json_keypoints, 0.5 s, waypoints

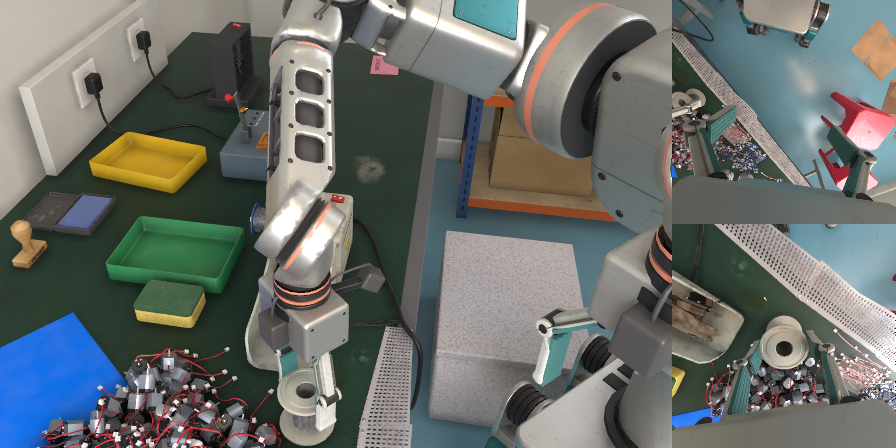R 581 -235 62, 0 0 -100, -3 100 0, 71. L 479 92 274, 0 0 -100, 0 100 0, 144. Camera 843 213 723, -45 -66 -60, -82 57 0
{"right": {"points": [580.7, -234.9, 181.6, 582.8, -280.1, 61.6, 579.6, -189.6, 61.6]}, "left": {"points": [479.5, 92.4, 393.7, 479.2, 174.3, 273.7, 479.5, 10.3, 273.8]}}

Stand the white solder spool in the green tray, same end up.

{"right": {"points": [565.9, -242.5, 253.8, 566.3, -283.2, 133.8, 564.2, -202.2, 133.7]}, "left": {"points": [479.5, 92.5, 394.0, 479.3, 174.5, 273.9, 479.7, 10.5, 274.0]}}
